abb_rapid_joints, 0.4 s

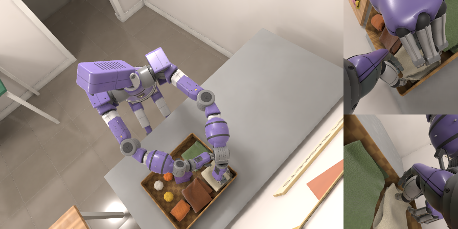R joints 100 1 -81 46 126 -41 -97, 615 193 74, 35 44 -83, -28 89 35, 25, tips 15 27 124, 21 67 125, 4 67 125, -13 68 122. L joints 111 27 -83 47 86 -62 -64, 707 224 74, 26 43 -86, -28 89 36, 25, tips 15 -27 125, 21 -67 125, 4 -67 125, -13 -67 121. Torso joints 388. Base. Camera 856 85 1311, -46 3 -89, 43 88 -19
T_ROB_R: MoveAbsJ [100.1,0.6,-80.7,46.2,126.4,-40.7,-97.1], vmax, fine, tool0;
T_ROB_R: g_MoveTo 25.2;
T_ROB_R: Set_thumb [14.6,26.8,124.4];
T_ROB_R: Set_index [21.1,67.2,125.1];
T_ROB_R: Set_middle [3.8,66.8,125.3];
T_ROB_R: Set_ring [-12.5,67.6,121.7];
T_ROB_L: MoveAbsJ [110.6,26.7,-83.5,47.2,85.6,-61.8,-64.3], vmax, fine, tool0;
T_ROB_L: g_MoveTo 24.8;
T_ROB_L: Set_thumb [14.7,-27.1,124.6];
T_ROB_L: Set_index [20.8,-66.9,125.2];
T_ROB_L: Set_middle [4.1,-66.9,125.0];
T_ROB_L: Set_ring [-12.5,-67.2,121.3];
Set_torso [387.8];
Set_base [0.0,0.0,0.0];

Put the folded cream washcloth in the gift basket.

T_ROB_R: MoveAbsJ [109.6,4.1,-90.3,57.2,123.7,-36.6,-82.9], vmax, fine, tool0;
T_ROB_R: g_MoveTo 25.7;
T_ROB_R: Set_thumb [14.7,26.3,124.4];
T_ROB_R: Set_index [21.1,67.5,125.0];
T_ROB_R: Set_middle [3.8,66.4,125.2];
T_ROB_R: Set_ring [-12.5,67.9,121.6];
T_ROB_L: MoveAbsJ [113.2,32.6,-82.2,54.7,90.1,-61.8,-62.9], vmax, fine, tool0;
T_ROB_L: g_MoveTo 25.2;
T_ROB_L: Set_thumb [14.7,-27.7,124.7];
T_ROB_L: Set_index [20.7,-67.2,125.2];
T_ROB_L: Set_middle [4.1,-67.2,125.0];
T_ROB_L: Set_ring [-12.5,-66.6,121.3];
Set_base [0.0,0.1,0.0];
